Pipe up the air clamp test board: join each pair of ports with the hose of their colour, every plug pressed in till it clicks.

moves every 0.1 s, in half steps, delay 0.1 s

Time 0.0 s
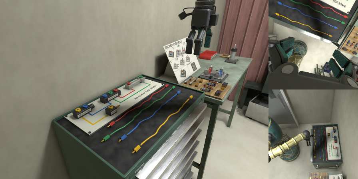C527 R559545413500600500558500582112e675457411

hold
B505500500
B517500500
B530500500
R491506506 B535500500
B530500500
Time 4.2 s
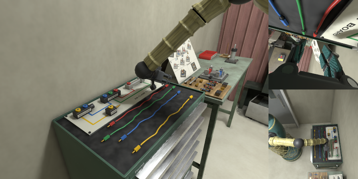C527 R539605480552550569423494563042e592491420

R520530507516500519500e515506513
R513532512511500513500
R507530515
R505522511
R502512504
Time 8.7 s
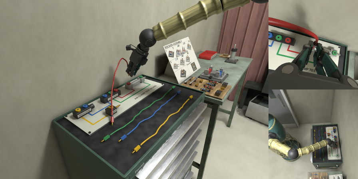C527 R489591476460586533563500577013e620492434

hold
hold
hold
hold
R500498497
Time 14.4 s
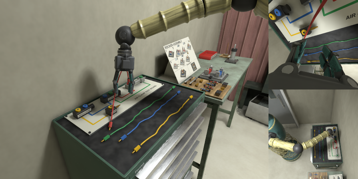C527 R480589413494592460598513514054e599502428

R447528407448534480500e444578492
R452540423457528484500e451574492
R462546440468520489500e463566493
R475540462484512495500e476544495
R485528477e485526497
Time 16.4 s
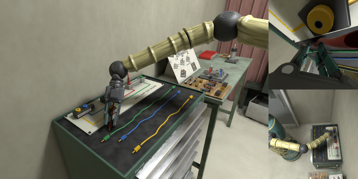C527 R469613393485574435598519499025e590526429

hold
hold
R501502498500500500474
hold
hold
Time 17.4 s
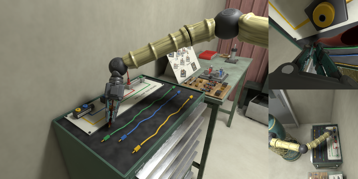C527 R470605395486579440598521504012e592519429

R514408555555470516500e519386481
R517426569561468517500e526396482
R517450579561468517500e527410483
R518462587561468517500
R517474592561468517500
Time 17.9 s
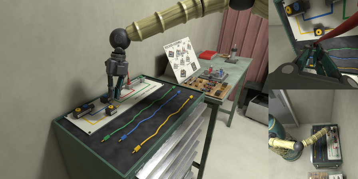C527 R474588414482597483586524544012e599493425

R514484597563468519500e529436484
R508496607563468519500e524452488
R503506621561468517500e515464489
R496512618551472515500e506480492
R486516601535482510500e496504499
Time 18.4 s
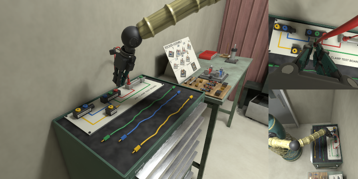C527 R476587442464590526566505575012e604482422

R479516576520492507500e488520503
R480514555e485526507
R485508531
R493504513502500501500
hold
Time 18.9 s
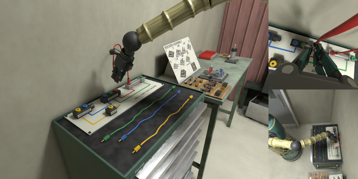C527 R472590455460586532563500577012e602487423

hold
hold
hold
R501524498498500499500
R502546497
R501550498498500499500
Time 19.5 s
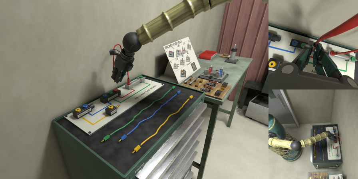C527 R472592455461586532563500577012e601487423

R501538498e493522507
R501526498e497518508
R502514501e498510503
R499508502e497504500
R498512499
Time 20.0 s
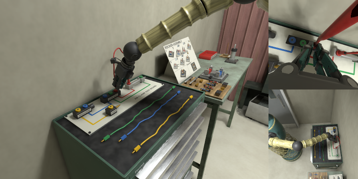C527 R472601455461587532563500577012e598492424

R498516499
R501520498
R501520498
hold
hold
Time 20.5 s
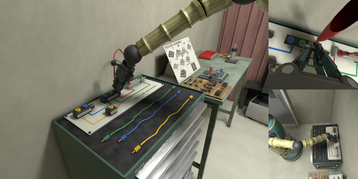C527 R472604455460586533563500577012e597493424

hold
hold
R501524498495500496500
R500536500495500494500
R500542500
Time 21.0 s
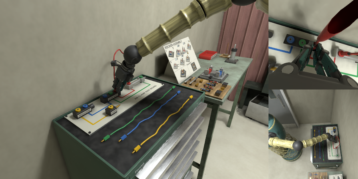C527 R472605455460586532563501577012e597494424

R498548499493500493500
R500548500493498490500
R500538500493498490500
R500524500495500494500
R501508498498500499500e506506505
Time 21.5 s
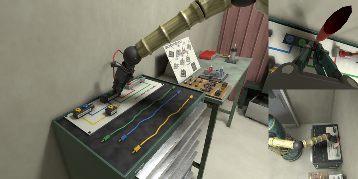C527 R472606455461587531563500577012e596495424

R501500498
R501494498500500500500
R501492498
hold
hold
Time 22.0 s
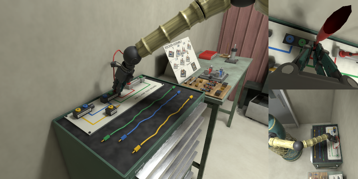C527 R472606455461587531563500578012e597494424

R501498498
hold
hold
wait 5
R500498500500500500514
hold
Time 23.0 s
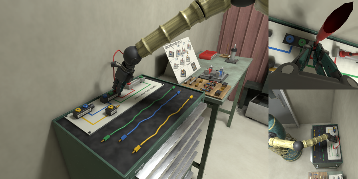C527 R472606455461586531563501578012e597494424

hold
hold
R505498494
R525484483
R551468478501496496500
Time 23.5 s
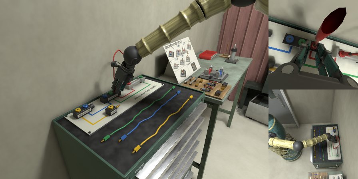C527 R473605455461586531563501578026e599492424

R580458482502484477500e558460512
R600458491503472458507e560470516
R601464504503464448500e548478512
R591472511504462444511e528486506
R584476517504462444500
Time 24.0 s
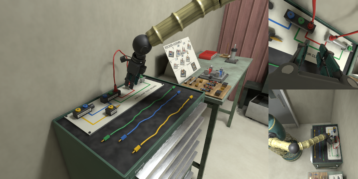C527 R495595453481594528542482589036e612483427

R580478519504462444506
R579482520504462444500
R577486524505462442507e483490485
R573490526507462443500e478494486
R570492526507462443500e473494483
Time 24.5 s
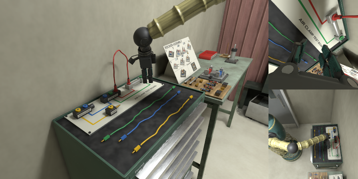C527 R517591459518593533495467594054e611480424

R567498527507462443500e469496482
R564502527507464443500e467498481
R563508529507464443500e466500483
R562516530506462445500
R560526529506462445500
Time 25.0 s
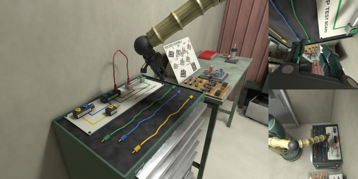C527 R534591467546574550449476583054e604479420

R558536530506464445500
R548544525504470454500e463526493
R541550522503476465500e473530500
R529544518503486482500e482526504
R519534511e493520507
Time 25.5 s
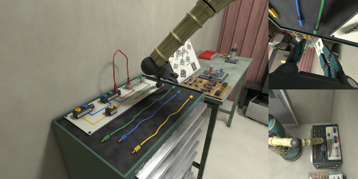C527 R548602474555551566423500564054e596485419

R508516503501500498500
hold
hold
hold
R505518504499500502472
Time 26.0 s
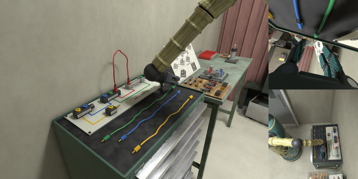C527 R549605475555550567423500564054e595486419

R509536509
R511542513e498528513
R508536513e501526513
R509526509
R506516505
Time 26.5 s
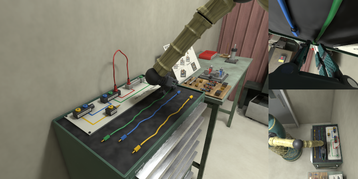C527 R551614478555551566423500564026e595492422

hold
R502508501
hold
hold
R502508501499500502474
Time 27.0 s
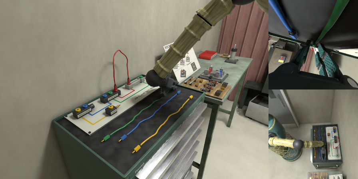C527 R552615478555550567423500564026e594493422

hold
hold
R500508503
hold
hold
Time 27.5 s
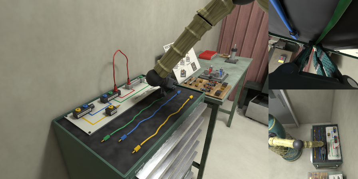C527 R552615478555551566423500564013e595493422

R499492504500502503500
R496466505499504509500
R491438506498514523500e547460510
R484420505496528539500e570456519
R480424510495534548500e578464522
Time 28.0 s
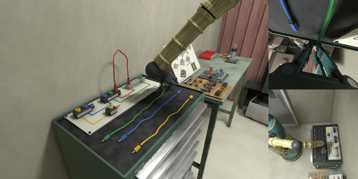C527 R550604479553561559431489572013e604485424

R475438514494536552500e577474524
R473452517494538552500e572484523
R471460516496538554500e568494525
R471464513496538554500
R469472512496536554500
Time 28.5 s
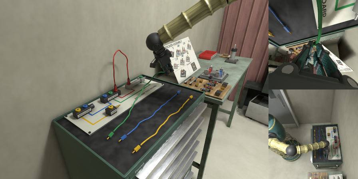C527 R542591483534585540471469591013e623481430

R467478515496536554500
R465482517496536554500
R464486516496536554500e564518524
R462492515494536555500
R460496518494536555500
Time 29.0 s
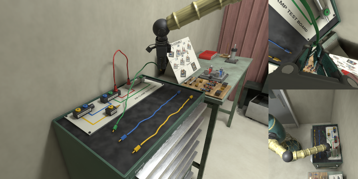C527 R533586487501596530520471594013e638485435

R454500519496536554500
R447504518496536554500
R439510523496538554500e518528516
R436516527498532548500e498530513
R436518530498522533500e474528508
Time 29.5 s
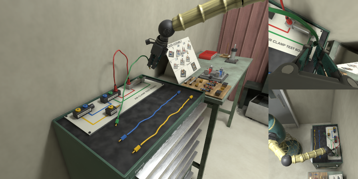C527 R518587494466589531559494581013e643491439

R441516526500512520500e462526505
R453512520e462522502
R472508512e471514499
Re486506499
R498500499
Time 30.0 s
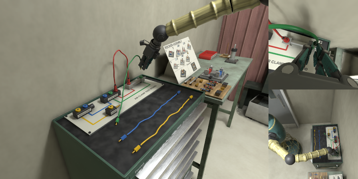C527 R508590499461586533563500577013e635496440

hold
hold
hold
hold
hold
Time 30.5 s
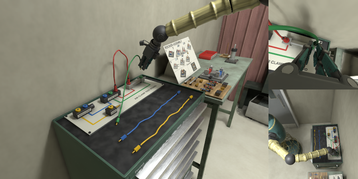C527 R508590499460586533563500577013e635495440

hold
hold
R501522498
R501546498
R500550500
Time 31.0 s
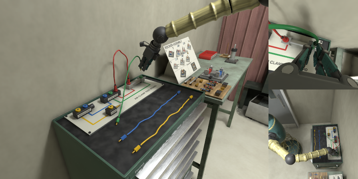C527 R508595499460586533563500577013e634497440

R500540500
R500524497
R501518496
R500520497
R500524500
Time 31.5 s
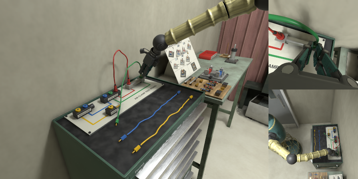C527 R509603499460586533563500577013e631500440

R500516500
hold
R500514500
hold
R500518500
R500532500495500496500e494526508
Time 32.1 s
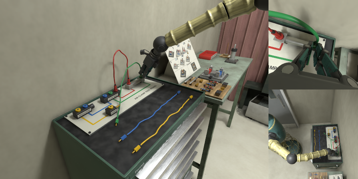C527 R509603499460585534563499577013e631499440

R497548500495500494500e489536509
R497550500495500494500e485532507
R500558500491498491500e479530505
R499558502490498490500e481532506
R500550500e483532507
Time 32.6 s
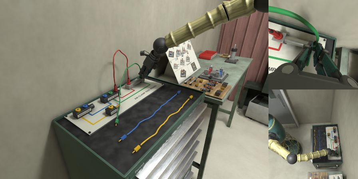C527 R508605499459585534563500578014e630502441

R500526500493500493500e495516504
R501502498498500496500e504500501
R501494498498500499500
R500486497500500500500
hold
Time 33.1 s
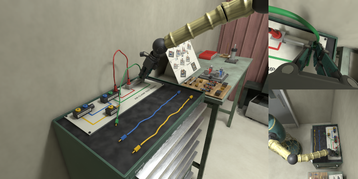C527 R508606499461586532563500577013e631502441

hold
R501496496500500500500
hold
hold
hold
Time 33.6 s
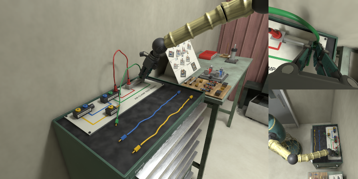C527 R508606499461587532563500577013e631502441

R500498497
hold
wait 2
R501498498500500500513
hold
hold
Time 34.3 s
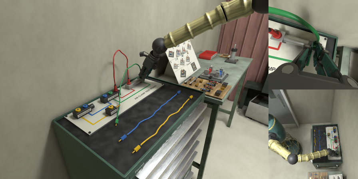C527 R508606499461587532563500577023e631502441

hold
hold
R508488486502500501500
R520470465
R521456434491506499500
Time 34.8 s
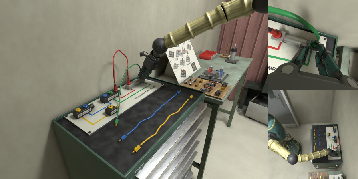C527 R510605498461586532563500577026e633498440

R512454402473516490507e514466491
R492458385459524485500e493478490
R479464383452528480512e471490489
R468470380448530480500e451500489
R461474380445530480506e441510489
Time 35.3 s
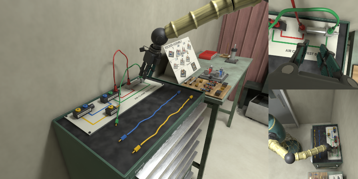C527 R509594471475596511577513562040e630492437

R454478383444530479500e434520489
R449482386444532479506e431530489
R445488388442532481500e430538491
R444494390442532481500e431546492
R442500393442532481500e434554492
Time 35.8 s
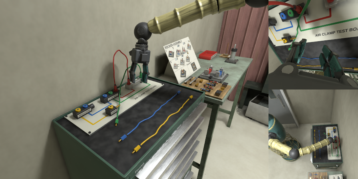C527 R497589441490594467594520528054e613499434

R439508394444532482500e438564494
R436518394444532482500e442572495
R435528399445532480500e443578493
R440538412450528484500e449578492
R451542432464520489500e460572493
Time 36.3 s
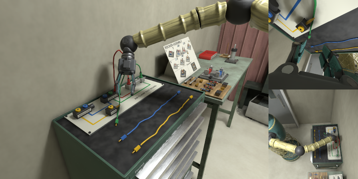C527 R481593414490570429600506492054e597517432

R464538451477512494500
R476532468490506497500
R487520481
R495510489
hold
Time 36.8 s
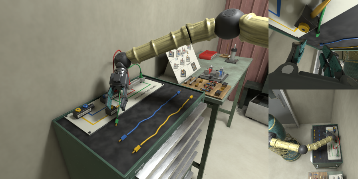C527 R474602405488560421599500484054e592525430

hold
R501500498502500501472
R503504492509496504500
R506508485519492504500
R506512482526490504500
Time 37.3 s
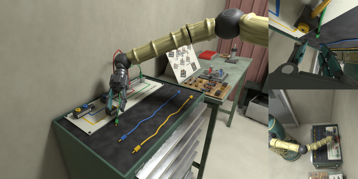C527 R474603404488563424599502486025e592522430

R504516481531490505500
R502522484532488506500
R502524487531488508500
R501530491521492505500
R498532496
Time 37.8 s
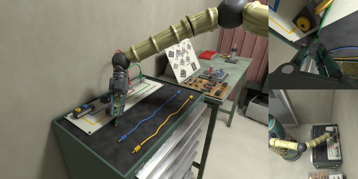C527 R475608400490581442599510498026e590512426

R498528499e490518500
R497520500501500498500e494516501
R498510499
hold
hold
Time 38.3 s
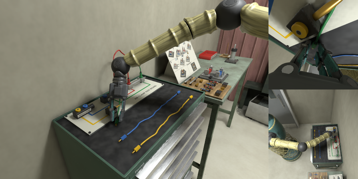C527 R475614400491582444599510498026e589515426

hold
hold
R500504500
R500508500
R500500500
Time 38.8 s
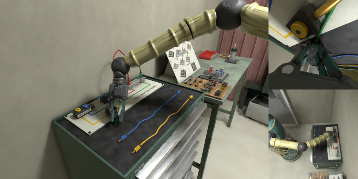C527 R475614399491582444599510498025e589515426

hold
hold
hold
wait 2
R500500500500500500474
hold
